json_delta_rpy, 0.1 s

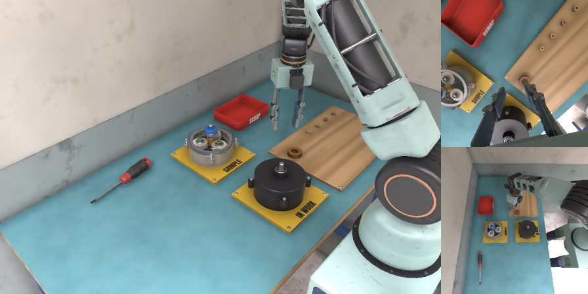R 450 -260 981, 1 1 -100, -58 -82 -1, 48. Base. Camera -57 525 1583, 56 -57 -60, -72 -69 -1

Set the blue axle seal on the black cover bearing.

{"arm": {"position": {"x": -13.4, "y": -19.4, "z": -3.6}, "rotation": {"roll": -0.2, "pitch": -0.1, "yaw": 2.9}}}
